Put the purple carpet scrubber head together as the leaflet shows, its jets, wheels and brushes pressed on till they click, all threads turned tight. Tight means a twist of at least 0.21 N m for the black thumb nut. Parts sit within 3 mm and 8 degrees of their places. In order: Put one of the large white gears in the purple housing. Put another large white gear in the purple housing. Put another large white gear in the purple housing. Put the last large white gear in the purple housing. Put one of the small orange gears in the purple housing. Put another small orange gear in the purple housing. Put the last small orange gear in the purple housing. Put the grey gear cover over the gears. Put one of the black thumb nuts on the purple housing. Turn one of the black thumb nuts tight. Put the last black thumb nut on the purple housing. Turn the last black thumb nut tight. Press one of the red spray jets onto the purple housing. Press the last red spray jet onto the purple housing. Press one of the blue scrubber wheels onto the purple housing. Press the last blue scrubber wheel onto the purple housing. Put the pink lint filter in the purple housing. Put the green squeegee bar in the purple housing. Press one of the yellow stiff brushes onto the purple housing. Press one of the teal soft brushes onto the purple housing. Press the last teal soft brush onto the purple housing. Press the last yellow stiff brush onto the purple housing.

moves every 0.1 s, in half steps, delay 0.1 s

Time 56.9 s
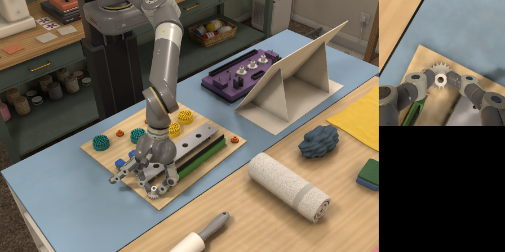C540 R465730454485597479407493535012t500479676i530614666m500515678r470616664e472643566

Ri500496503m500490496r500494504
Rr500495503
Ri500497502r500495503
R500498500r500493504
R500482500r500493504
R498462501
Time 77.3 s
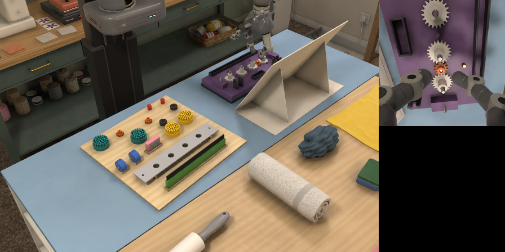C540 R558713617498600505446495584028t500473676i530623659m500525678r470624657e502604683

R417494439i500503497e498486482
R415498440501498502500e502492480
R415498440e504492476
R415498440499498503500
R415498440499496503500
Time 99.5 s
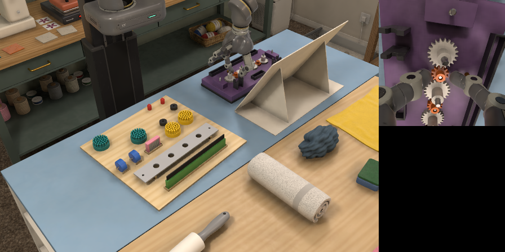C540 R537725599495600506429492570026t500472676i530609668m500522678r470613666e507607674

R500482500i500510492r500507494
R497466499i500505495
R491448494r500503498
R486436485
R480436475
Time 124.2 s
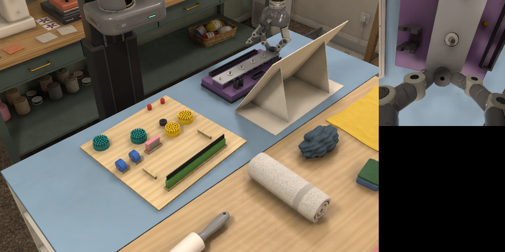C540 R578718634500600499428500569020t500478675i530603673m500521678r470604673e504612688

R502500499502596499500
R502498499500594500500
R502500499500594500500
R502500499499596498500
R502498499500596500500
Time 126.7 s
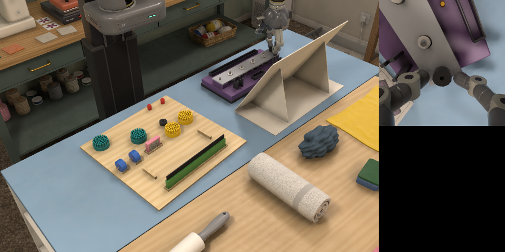C540 R578719634499600499473500596034t500470676i530619662m500527678r470624658e504614689

R499498498502404499500i500505496
R499500498500404500500
R500500500500404500500i500504496r500504497e498500501
R501498502500404500500
R500498500500404500500t500504500m500496500r500503497
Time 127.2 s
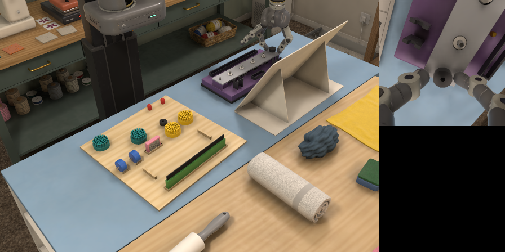C540 R578719633499600500406500535034t500470676i530624658m500527678r470623658e504612687

R499498498500404500500
R497500499500424500500t500504500m500496500
R498502501502462499500t500504500m500496500
Rt500504500m500501500
Rt500501500m500501500
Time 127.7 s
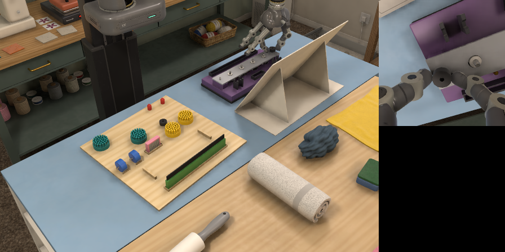C540 R578719633500600500404500472025t500475676i530625657m500523678r470625657e504611686

Rt500503499i500498502m500494498r500498502
R500500500499520498500t500507498i500494505m500487496r500493506
R500498500500558500500i500493506m500487496r500493506
R500498500500586500500t500507498i500492506m500487496r500492506e501510509
R501500502500594500500t500508497i500492506m500486495r500492506
R501498502500596500500t500509496i500492506m500484494r500492506
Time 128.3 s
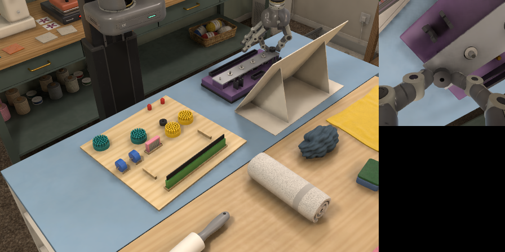C540 R578719633500600500401500511022t500477675i530618662m500522677r470618663e504611687

R502498499500598500500i500492505r500492505
R502498499500596500500t500510496i500492505m500483494r500492505
R501498502500596500500t500510497i500492505r500492505
R503498501500596500500i500492505r500492505e500508504
R502498499500596500500i500492505r500492505
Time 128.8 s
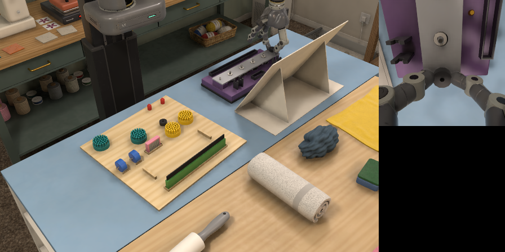C540 R578719634500600500450500587021t500477675i530606670m500521677r470606671e504612688

R502498499499596498500i500493504r500494503
R502498499499596498500
R502498499500596500500
R502498499502596499500i500499500r500498501e503506501
R502498499502596499500
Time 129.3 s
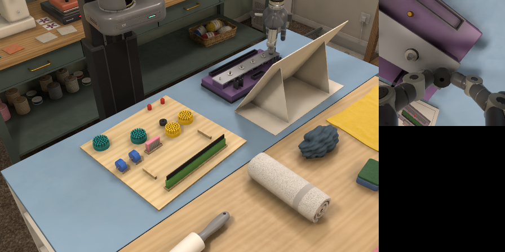C540 R578719634500600499540501592021t500477675i530597676m500521677r470597675e504614689

R502498499500596500500
R502498499500596500500t500510497i500498500m500485495r500498500
R502498499500596500500t500505499i500499500m500493498r500499500
R502498499500596500500t500500499i500501500m500501500r500501500e500506504
R501498497500552500500t500499500m500502500
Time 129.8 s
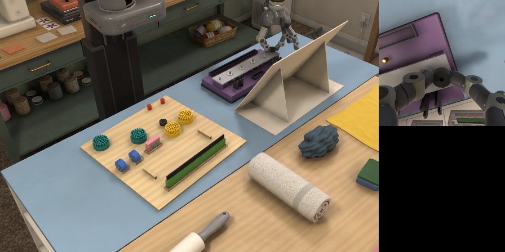C540 R578719634500600500597500523021t500476676i530595676m500521678r470594676e504614689

R500500500500472500500t500498500m500503500r500501500
R500500500500420500500t500497500m500504500
R499498498500404500500i500499500
R499500498500402500500m500502500
R500500500500404500500t500498500i500506497r500507496e500502500
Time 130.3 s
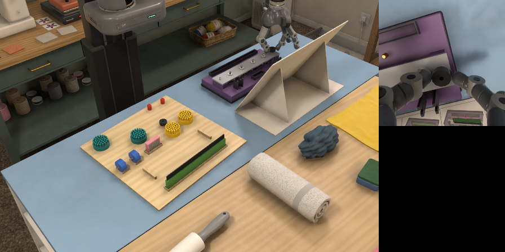C540 R578719634500600500589500546029t500473676i530597676m500525678r470596676e504614689

R500500500500404500500i500516491m500501500r500516491
R500500500500404500500i500519488r500520487
R499500498500404500500i500516489r500516489
R497500499500404500500i500513490m500501500r500513490
R500500500499406498500i500509493r500509493e499500503
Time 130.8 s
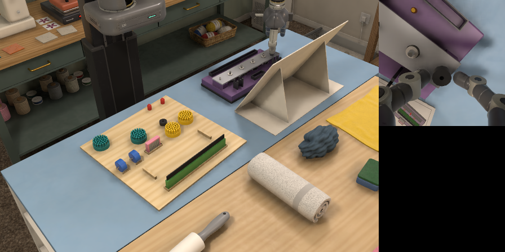C540 R578719634500600500515500599032t500471676i530614665m500527678r470615665e504613688

R500500500499406498500i500507495r500506495
R500500500498404501500
R499498498498404501500
R500498500500406500500
R498500501500406500500e499496498
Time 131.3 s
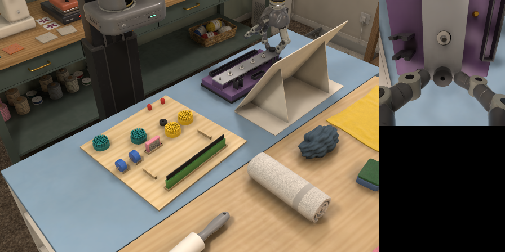C540 R578719633500600499430500571033t500471676i530625657m500527678r470624657e504612688

R500500500500406500500t500502500m500499500
R500500500500404500500t500505500m500496500
R499498498500404500500e499496498
R497500499500430500500t500505500m500496500
R498500501500470500500t500505500m500496500
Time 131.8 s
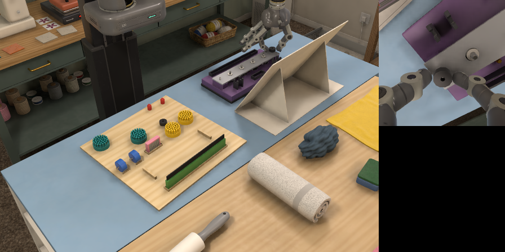C540 R578719633500600500401500487027t500474676i530625657m500525678r470624657e504611687

Rt500499500m500499500
R500500500t500504498i500499501m500494498r500498501
Rt500508497i500495504m500487496r500493506
R500500500500526500500t500512496i500492507m500483494r500493506
R500500500500566500500i500492506r500492506
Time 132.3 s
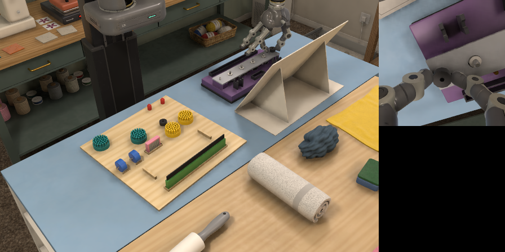C540 R578719633500600500403500474024t500476676i530623659m500523678r470622659e504611687

R500498500500590500500t500512496i500492506m500483494r500492506
R500498500500596500500i500492506r500492506
R500500500499596498500i500492505r500492505e501510509
R501498502499596498500i500492505r500492505
R501498502502596499500i500493505r500492505
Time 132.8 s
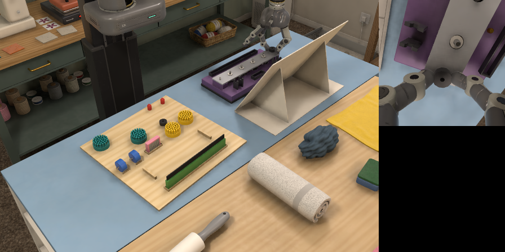C540 R578719633500600499419500559022t500477675i530609669m500522678r470608669e504612688

R500500500502594499500t500511496i500492505r500492505
R500498500500594500500i500495503r500492504
R501498502500596500500i500501499r500496502
R502498499500596500500i500501499r500497501e502508503
R502498499500594500500i500499500r500497501
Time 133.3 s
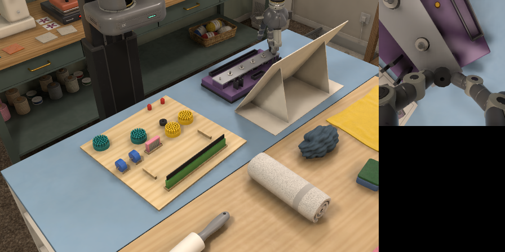C540 R578719633500600500499500600021t500477675i530603673m500522678r470598675e504613688

R503498501500596500500
R502498499500596500500i500497502r500498501
R502498499499596498500i500496502
R502498499499596498500e499504506
R502498499500596500500t500509497i500499500m500486495
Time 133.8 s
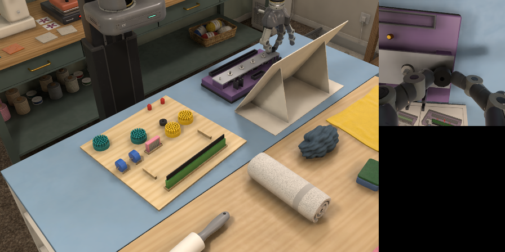C540 R578719634500600499579500561021t500477675i530599675m500522678r470595676e504614689

R502498499502596499500t500504499i500502499m500494498
R502498499502594499500t500499500m500501500
R502498499500536500500t500499500m500502500e500508504
R500500500500456500500t500498500m500504500
R501500502500414500500t500497499m500504500
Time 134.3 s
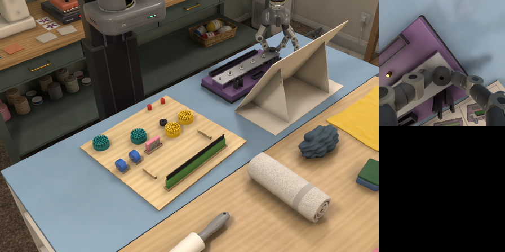C540 R578719634500600500600500507025t500475676i530600674m500523678r470595676e504615690

R501498497500406500500
R501500497500404500500t500498499
R498500501500404500500t500498500i500507496r500509496
R498500501500404500500i500516490m500501500r500517491e499502503
R499500498498404501500i500516490r500521487
